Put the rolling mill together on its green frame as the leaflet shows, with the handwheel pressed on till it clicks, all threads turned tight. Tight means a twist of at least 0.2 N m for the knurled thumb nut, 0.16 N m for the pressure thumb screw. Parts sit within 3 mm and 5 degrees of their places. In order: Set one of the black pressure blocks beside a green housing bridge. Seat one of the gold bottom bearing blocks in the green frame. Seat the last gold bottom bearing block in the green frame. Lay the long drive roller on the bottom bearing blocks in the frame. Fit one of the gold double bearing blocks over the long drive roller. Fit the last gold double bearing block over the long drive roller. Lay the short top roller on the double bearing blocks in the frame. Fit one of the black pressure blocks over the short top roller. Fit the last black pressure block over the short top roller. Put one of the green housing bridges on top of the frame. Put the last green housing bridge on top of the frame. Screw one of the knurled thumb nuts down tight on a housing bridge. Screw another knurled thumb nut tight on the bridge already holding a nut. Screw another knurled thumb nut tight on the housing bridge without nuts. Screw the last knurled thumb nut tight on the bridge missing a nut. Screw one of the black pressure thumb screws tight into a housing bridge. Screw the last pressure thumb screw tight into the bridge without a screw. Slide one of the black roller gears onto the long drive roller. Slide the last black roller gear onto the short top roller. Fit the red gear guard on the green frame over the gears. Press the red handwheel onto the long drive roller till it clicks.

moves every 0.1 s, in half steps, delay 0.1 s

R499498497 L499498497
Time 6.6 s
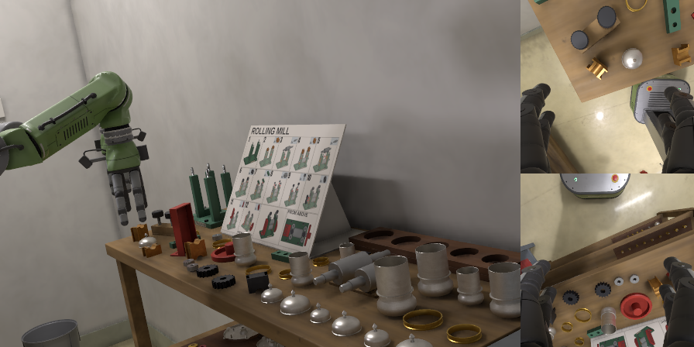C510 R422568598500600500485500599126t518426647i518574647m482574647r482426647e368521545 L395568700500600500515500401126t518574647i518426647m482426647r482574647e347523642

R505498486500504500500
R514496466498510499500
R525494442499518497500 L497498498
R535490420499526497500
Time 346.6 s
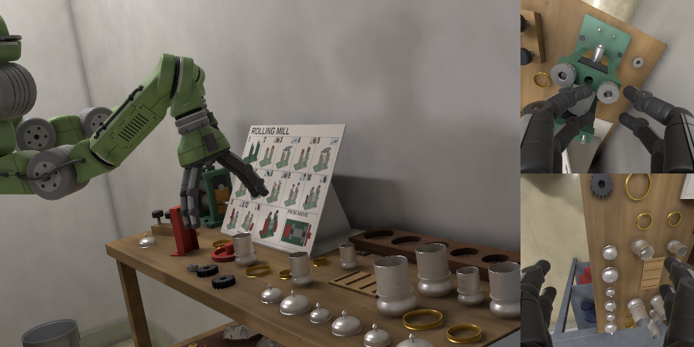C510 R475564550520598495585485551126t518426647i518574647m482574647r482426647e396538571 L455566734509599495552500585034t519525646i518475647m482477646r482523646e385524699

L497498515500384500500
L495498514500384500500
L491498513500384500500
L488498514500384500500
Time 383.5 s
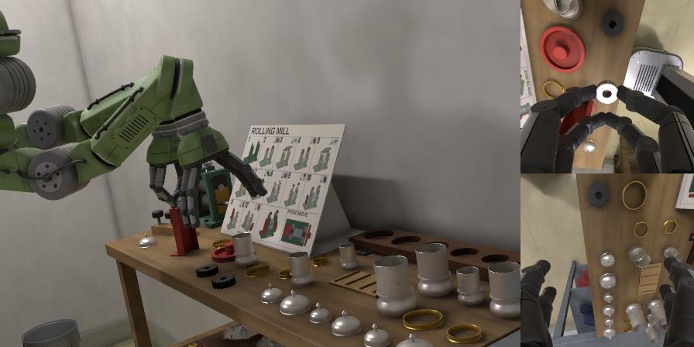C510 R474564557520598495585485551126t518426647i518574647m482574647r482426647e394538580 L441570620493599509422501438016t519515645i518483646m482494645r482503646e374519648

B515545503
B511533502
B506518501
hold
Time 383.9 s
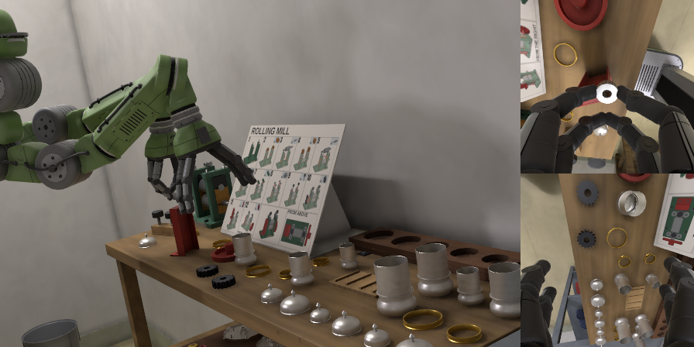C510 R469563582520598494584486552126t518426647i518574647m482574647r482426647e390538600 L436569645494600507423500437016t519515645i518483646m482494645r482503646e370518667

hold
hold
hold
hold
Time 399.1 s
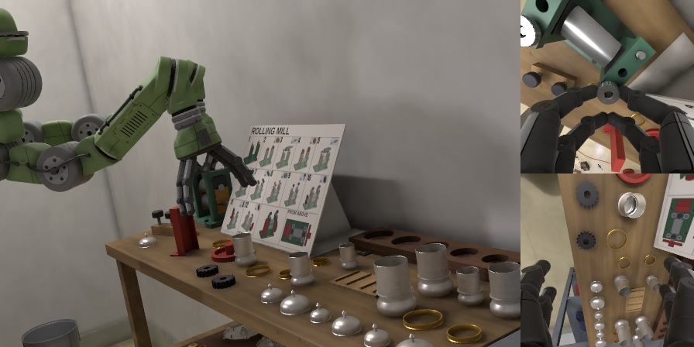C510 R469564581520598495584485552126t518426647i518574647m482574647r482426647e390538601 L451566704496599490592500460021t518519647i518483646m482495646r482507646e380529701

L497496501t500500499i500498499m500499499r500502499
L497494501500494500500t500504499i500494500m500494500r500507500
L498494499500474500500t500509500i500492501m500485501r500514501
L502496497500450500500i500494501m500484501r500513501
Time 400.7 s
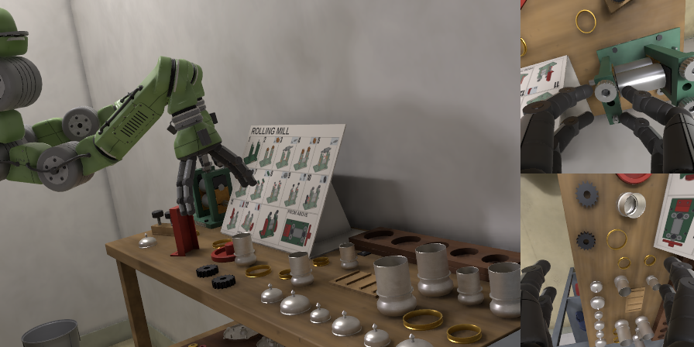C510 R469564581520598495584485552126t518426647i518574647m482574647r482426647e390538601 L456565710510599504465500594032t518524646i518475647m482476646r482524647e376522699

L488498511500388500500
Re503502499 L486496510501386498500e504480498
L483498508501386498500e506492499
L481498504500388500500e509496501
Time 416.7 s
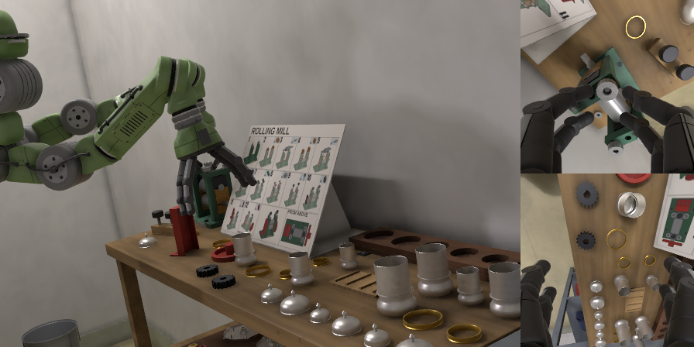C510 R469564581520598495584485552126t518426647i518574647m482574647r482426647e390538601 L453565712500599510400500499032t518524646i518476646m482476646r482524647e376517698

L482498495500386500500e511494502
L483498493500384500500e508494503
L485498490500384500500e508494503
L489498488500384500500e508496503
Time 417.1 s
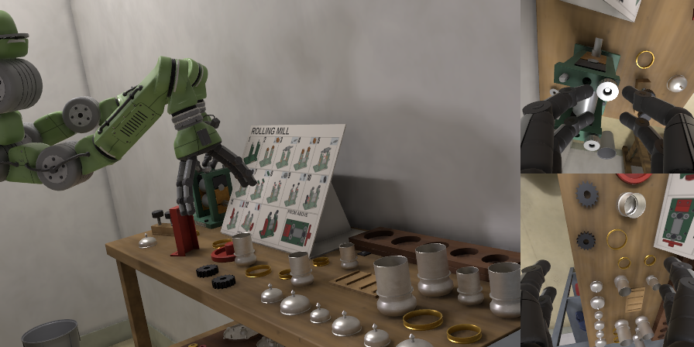C510 R469564581520598495584485552126t518426647i518574647m482574647r482426647e390538601 L449566711492599507435500424032t518524646i518476646m482476646r482524647e378516699

L493498486500384500500e507496505
L496498485500388500500e504494505
L496498488500406500500e501490503
L498500492500432500500t500498501i500502501m500502501r500497500e501498503
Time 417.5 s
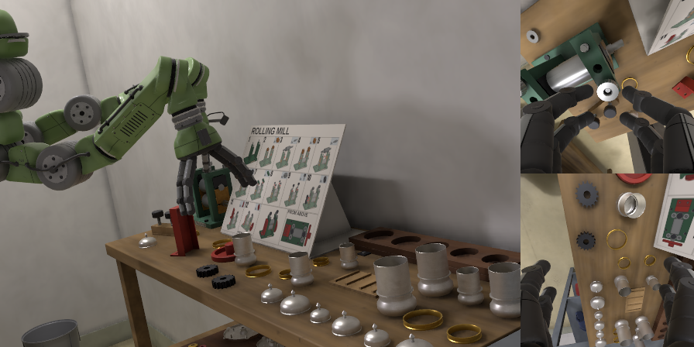C510 R469564581520598495584485552126t518426647i518574647m482574647r482426647e390538601 L448565707490599499512500401032t518524646i518476646m482476646r482524647e379515699

L498502496500464500500t500496501i500504501m500504501r500495500
L496502499t500495500i500504500m500505500r500495500
L496500502t500494500i500506500m500506500r500495500
L496502502t500494500i500506500m500506500r500495500
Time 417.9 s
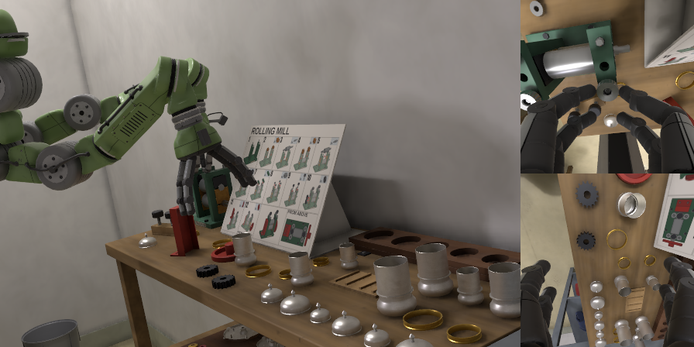C510 R469564581520598495584485552126t518426647i518574647m482574647r482426647e390538601 L448566706490599496535500406024t518520647i518480647m482480647r482519647e379515700

Lt500499500i500505500m500506500r500495500
L497500501500502500500i500501500m500506500r500495500
Li500500499m500506499r500495500
L497500501m500506499r500494499
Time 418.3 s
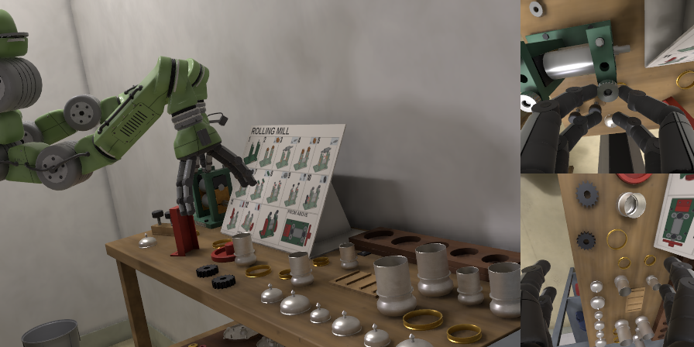C510 R469564581520598495584485552126t518426647i518574647m482574647r482426647e390538601 L449566707490599496534500406021t518519647i518482647m482487647r482514647e379515700

L496500502500502500500m500506500r500494500
Lr500495500
Lm500505500r500495500
Lt500492497i500509497m500509496r500491496
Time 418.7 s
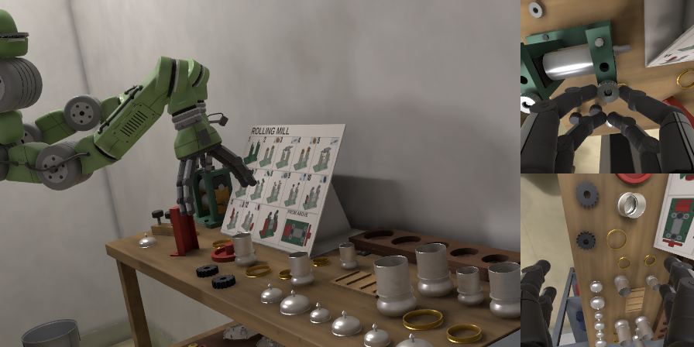C510 R469564581520598495584485552126t518426647i518574647m482574647r482426647e390538601 L449566707490599497533500406022t518519647i518482647m482493647r482508647e379515700

Lt500478490i500529486m500527483r500474483
Lt501467482i500543473m500540468r500460468
Lt501464479i500545468m500543463r500458464
hold
L496498502501504498500t500465479
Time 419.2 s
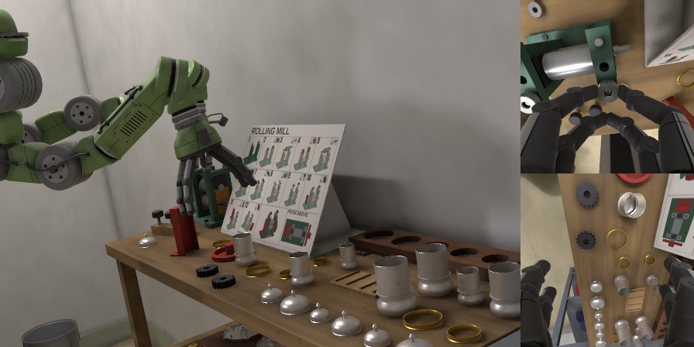C510 R469564581520598495584485552126t518426647i518574647m482574647r482426647e390538601 L448566707490599496533500406016t519516646i518484645m482496645r482505645e379515700

L497498505501524498500
L497498508500550500500i500545468
L497498512500578500500
L497498515500598500500
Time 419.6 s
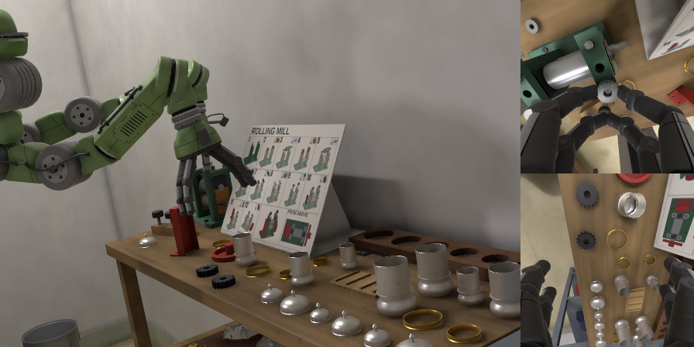C510 R469564581520598495584485552126t518426647i518574647m482574647r482426647e390538601 L448566708489599499508500400016t519516646i518484645m482496645r482505645e379516699

L502498516500608500500e502516497
L504498515500610500500e499510497
L507496512500610500500e496506495
L508498510500610500500
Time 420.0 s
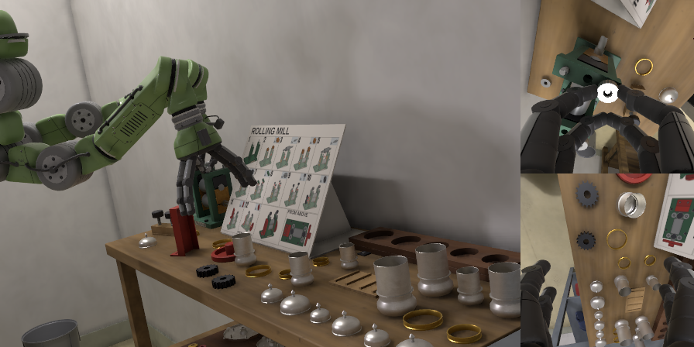C510 R469564581520598495584485552126t518426647i518574647m482574647r482426647e390538601 L449566711492599507434500425016t519516646i518484645m482496645r482505645e379519699

L510498507500610500500
L511496505500610500500
L512496501498610499500
L511498498498610499500
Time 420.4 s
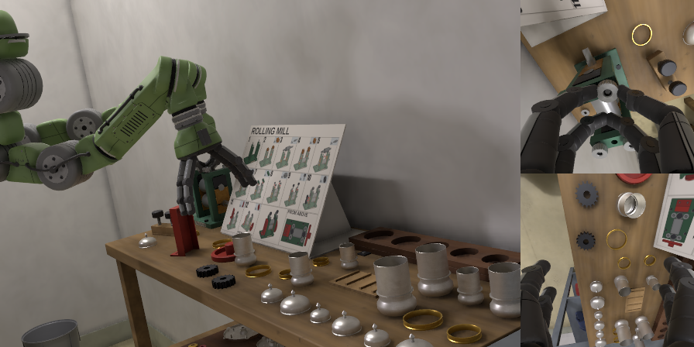C510 R469564581520598495584486552126t518426647i518574647m482574647r482426647e390538601 L453566712499599511400500497016t519516646i518484646m482496645r482505645e379524698

L511496495500610500500
L510496492500610500500
L507496490500612500500
L505496489498612499500
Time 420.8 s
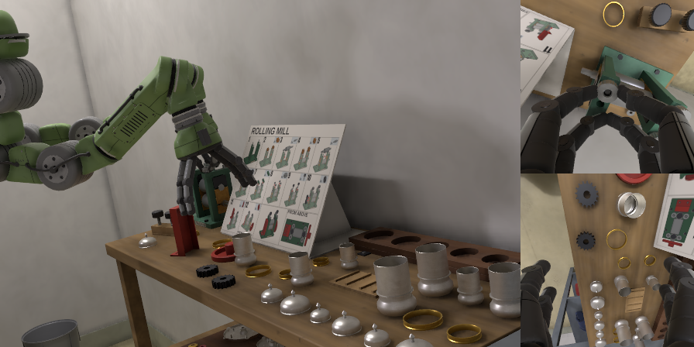C510 R469564581520598495584485552126t518426647i518574647m482574647r482426647e390538601 L456567711507599507430500571016t519516646i518484646m482496645r482505645e379530699

L502496487498610499500t499466479i501546468
L497496486500610500500i501545468
L496496485500610500500i501545468
L495496487500610500500i501546468
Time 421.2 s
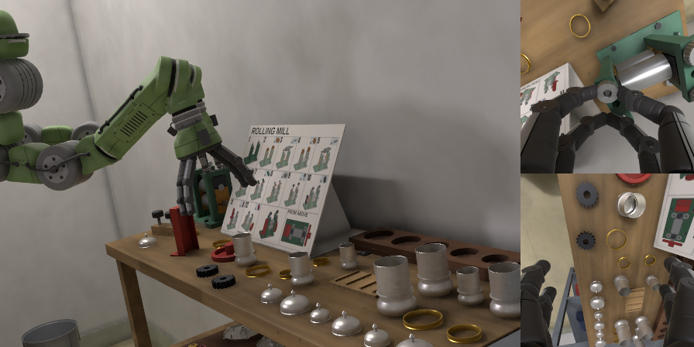C510 R469564581520598495584485552126t518426647i518574647m482574647r482426647e390538601 L457567708511599499505500600016t518516646i518484646m482496645r482505645e379534699

L491496489500610500500i501545468
L488496489500606500500i501546468
L488496492500590500500i501546468
L489496495500568500500i502546468
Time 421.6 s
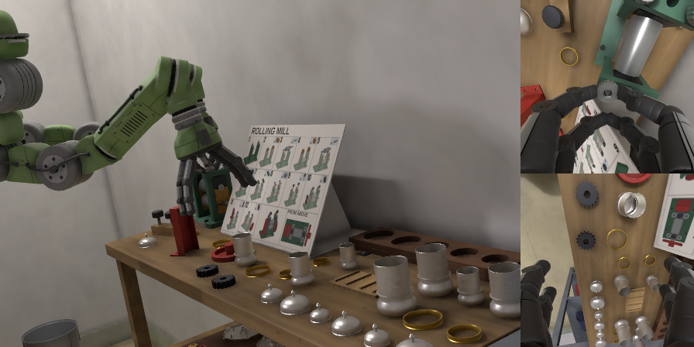C510 R469564581520598495584485552126t518426647i518574647m482574647r482426647e390538601 L456567705507599492574500567016t519516646i518484646m482496645r482505645e380534700

L491496499500538500500t499466480i502546468
Li502546467
Li502546467
Li502546467e492460497
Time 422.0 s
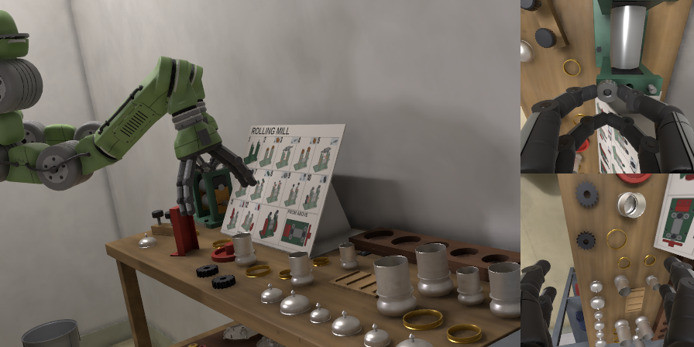C510 R469564581520598495584485552126t518426647i518574647m482574647r482426647e390538601 L455567704505599490587500549016t520516646i518484646m482496645r482505645e380534701

Li502546467
Li502546467
Lt499474486i502537478m500534475r500466476
Lt499490497i501514495m500513494r500487494
Lt500501500i500500501m500500501r500500501
Lt500501500i500499500m500499500r500501500
Lt500502499i500499499m500499499r500501499
Li500499499m500499499r500501499
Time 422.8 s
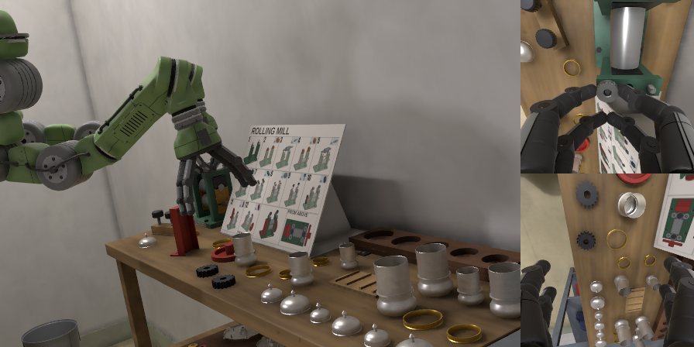C510 R469564581520598495584485552126t518426647i518574647m482574647r482426647e390538601 L455566704505599491588500548022t520518647i518481647m482493647r482507646e381534701

Lt499505500i500496500m500494500r500507500
Lt499509501i500490500m500483501r500516501
L497496501t499507501i500492500r500516501
L496480502t499503500i500496500m500488500
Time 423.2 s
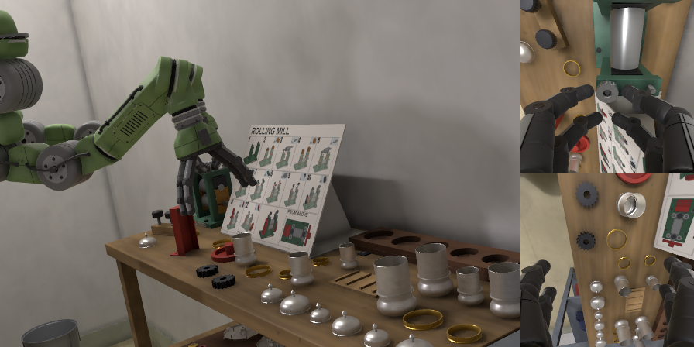C510 R469564581520598495584485552126t518426647i518574647m482574647r482426647e390538601 L455566704505599491588500548035t519525647i518474647m482483647r482517646e381533701

L498460506500504500500t499498500i500503500m500496500r500504500
L498448521502512501500
L499446533499518502500t500498500
L501460537496514502500
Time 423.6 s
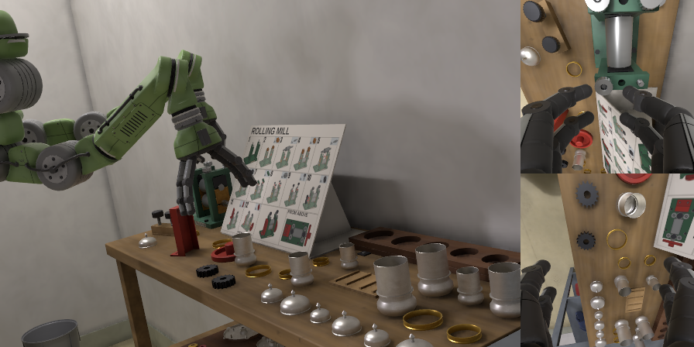C510 R469564581520598495584485552126t518426647i518574647m482574647r482426647e390538601 L455558707504599491590500543034t518525647i518475646m482476647r482524646e382527702

L504482537496504502500
L506510538496484502500
L507530543493464503500
L508530559491440499500
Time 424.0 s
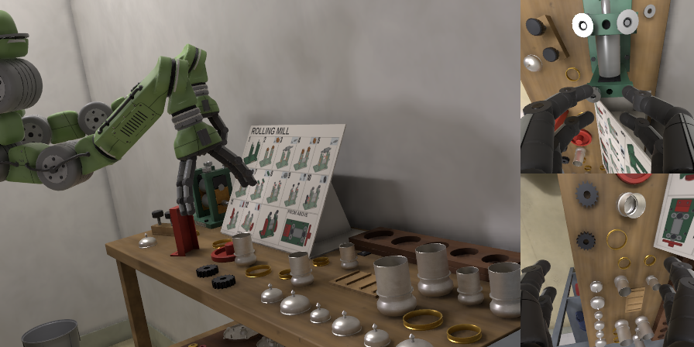C510 R469564581520598495584485552126t518426647i518574647m482574647r482426647e390538601 L457557715502599487588504547033t518524647i518476646m482476647r482524646e384521707

L506516577492422497500
L501496588496412495500
L496478591499412494500
L492462589498414492500
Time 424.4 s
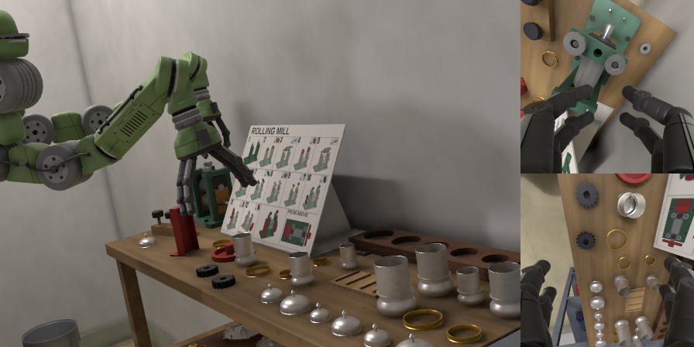C510 R469564581520598495584485552126t518426647i518574647m482574647r482426647e390538601 L459559732512598487548506587032t518524647i518476646m482476647r482524646e383523715

L493456585498420492500
L494464569498432492500
L497480554498446492500
L502514536499462494500
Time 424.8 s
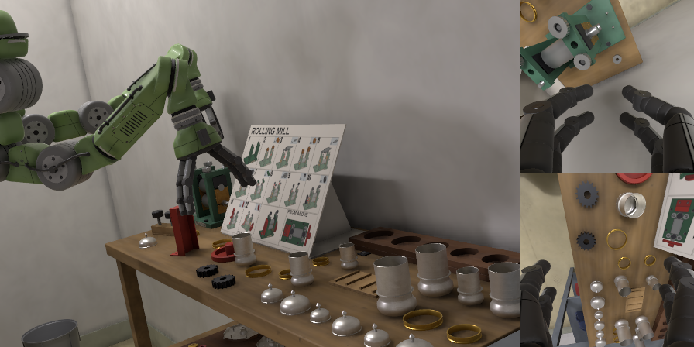C510 R469564581520598495584485552126t518426647i518574647m482574647r482426647e390538601 L459551748523597494495507600032t518524647i518476646m482476647r482524646e380520722

L506546523498474496500
L510574510499482497500
L514592500499486497500
L515600496499490497500
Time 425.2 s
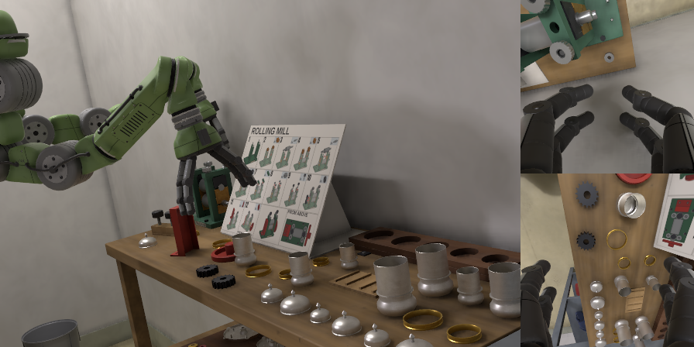C510 R469564581520598495584485552126t518426647i518574647m482574647r482426647e390538601 L461563753526597498476509597032t518524647i518476646m482476647r482524646e379525723

L514600493499492497500
L514598493499492497500
L513594495499494497500
L511578495499494497500
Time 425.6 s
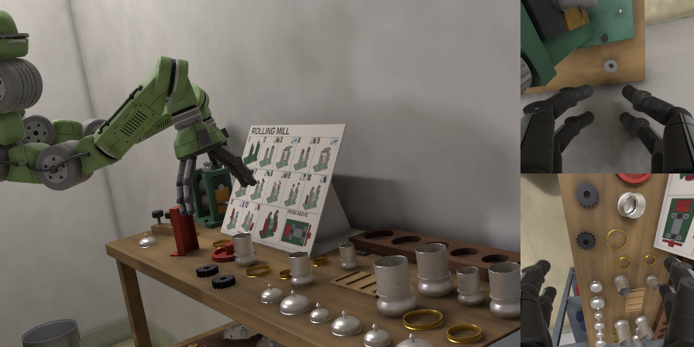C510 R469564581520598495584485552126t518426647i518574647m482574647r482426647e390538601 L465584752527596498469510595032t518524647i518476646m482476647r482524646e378533721

L508556496499496497500
L502530497
hold
hold
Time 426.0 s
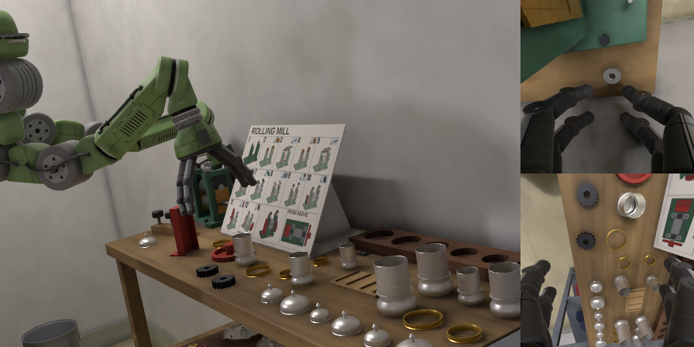C510 R469564581520598495584485552126t518426647i518574647m482574647r482426647e390538601 L467595752527596498467511594032t518524647i518476646m482476647r482524646e379535721

hold
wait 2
L498500499
hold
hold
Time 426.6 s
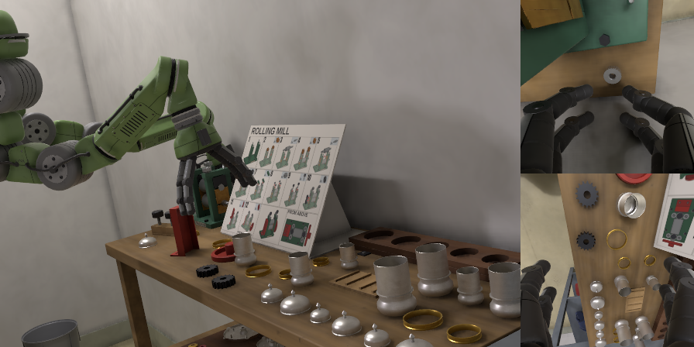C510 R469564581520598495584485552126t518426647i518574647m482574647r482426647e390538601 L467595752528596499467511594032t518524647i518476646m482476647r482524646e379535721

hold
L496514502
L497530505
L496536502
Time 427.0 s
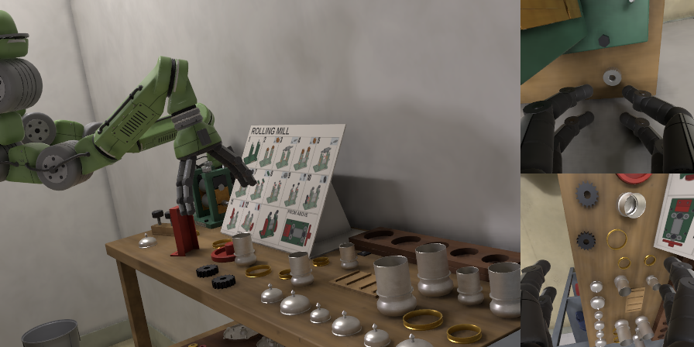C510 R469564581520598495584485552126t518426647i518574647m482574647r482426647e390538601 L467597752528596498467511594032t518524647i518476646m482476647r482524646e379536721

L496532502
L497526501
L497516501t500497500i500502500m500503500r500498500
L496508499t500495500i500505500m500505500r500495500
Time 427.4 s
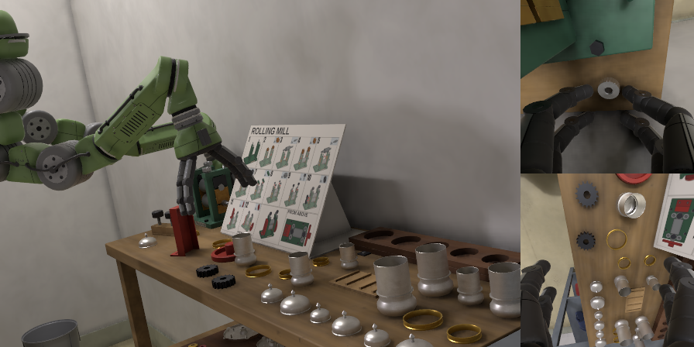C510 R469564581520598495584485552126t518426647i518574647m482574647r482426647e390538601 L467604752528596498467511594032t518524647i518476646m482476647r482524646e379536721

L496504499t500495500m500505500
Lt500495500i500505500m500505500r500495500
Lt500495500i500505500m500505500r500495500
Lt500495500i500505500m500505500r500495500
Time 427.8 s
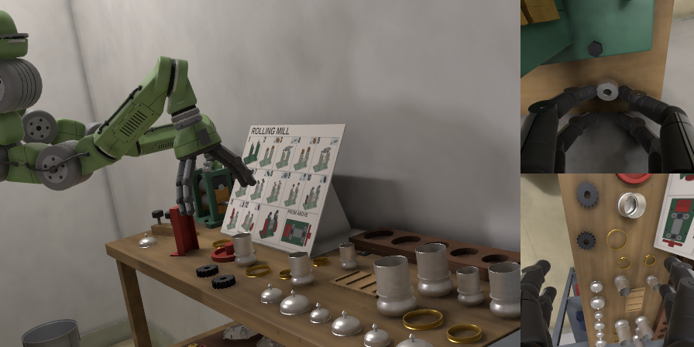C510 R469564581520598495584485552126t518426647i518574647m482574647r482426647e390538601 L467604752528596499468511594022t518518647i518481647m482482647r482518646e379536721

Lt500501500i500499500m500505500r500495500
Lm500505500r500495500
Li500500499m500505500r500495500
Lm500505500r500495500
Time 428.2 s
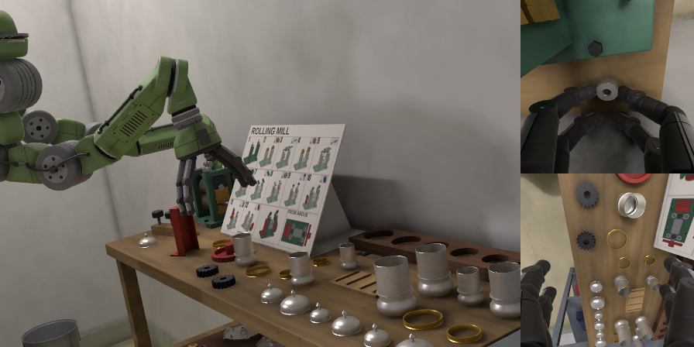C510 R469564581520598495584485552126t518426647i518574647m482574647r482426647e390538601 L467604752528596499468510594022t518518646i518480647m482488647r482512647e379536721

Lm500506500r500495500
Lm500506500r500495500
Lr500495500
Lt500487495i500519493m500518490r500483491
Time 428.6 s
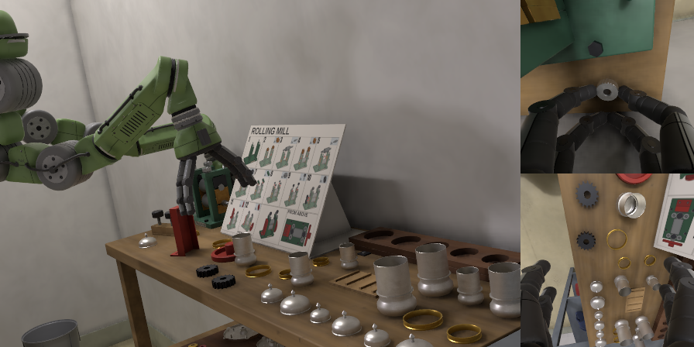C510 R469564581520598495584485552126t518426647i518574647m482574647r482426647e390538601 L467604752528596499468510594022t518519646i518480647m482494647r482508647e379536721

Lt500474487i500536480m500534475r500466476
Lt500466480i500546469m500544461r500457462
hold
Lm500542463r500458464
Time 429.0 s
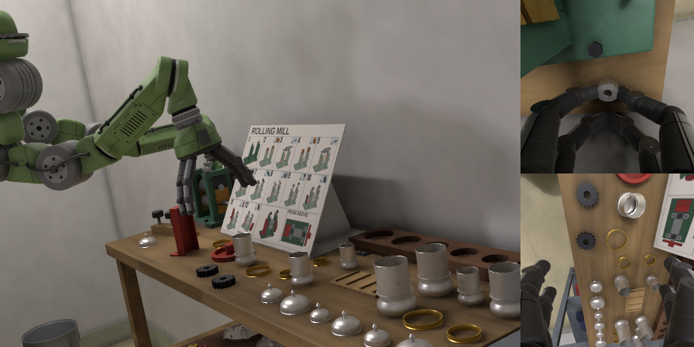C510 R469564581520598495584485552126t518426647i518574647m482574647r482426647e390538601 L467605752528596499468511594016t518516645i518484645m482496646r482505645e379536721

hold
Lt500472485i500539477m500537471r500464472
L498496499t500478490i500531484m500530479r500470480
L498488499t501483493i500524489m500524485r500477486
L497478501t501485494i500522491m500522487r500479488
L497468501
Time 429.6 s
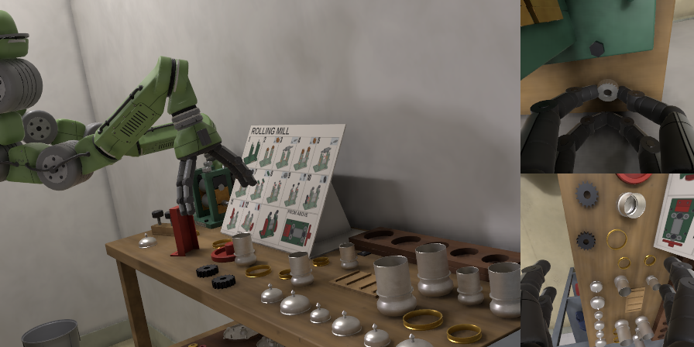C510 R469564581520598495584486552126t518426647i518574647m482574647r482426647e390538601 L467603752528596498467511594017t518517646i518484645m482495646r482505645e379536721

L497458501
L496456499
L496462499
L497476501
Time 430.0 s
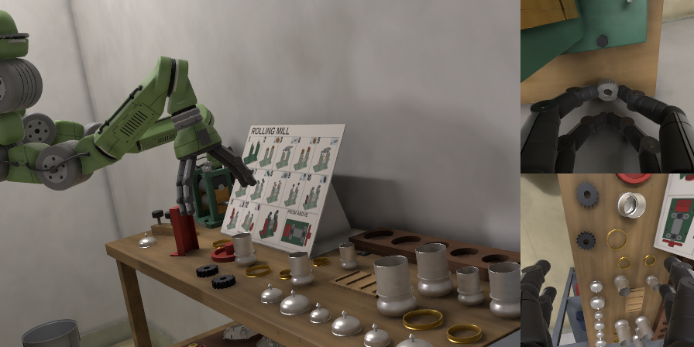C510 R469564581520598495584485552126t518426647i518574647m482574647r482426647e390538601 L467595752528596499467511594017t519517646i518483646m482495646r482505645e379536721

L497490501
hold
hold
L495476494
L491448489500498500500
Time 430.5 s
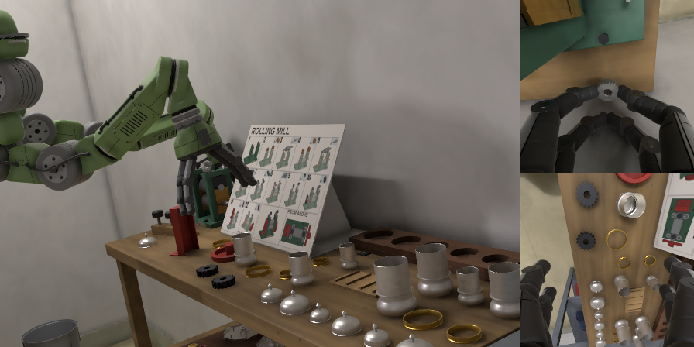C510 R469564581520598495584486552126t518426647i518574647m482574647r482426647e390538601 L467593752528596499468511594017t519517646i518483646m482495646r482505645e379535721

L487422484t499482492i500524489m500524485r500476486
L485404480500498500500t499478490i500529486m500529481r500472482
L486392478500498500500t500475488i500533482m500533477r500468478
L485392480499498502500t500472485i500538478m500536472r500464473
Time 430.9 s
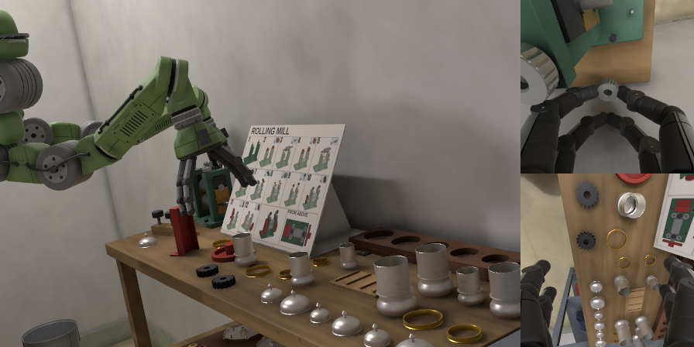C510 R469564581520598495584486552126t518426647i518574647m482574647r482426647e390538601 L465579749528596499466511594017t518516646i518483646m482496646r482505645e377534719

L487402484501496503500t500470483i500542474m500540468r500461469
L490418490501496503500t500467480i500545469m500542463r500458464
L491442499501496503500
L488466507501492503500r500458465
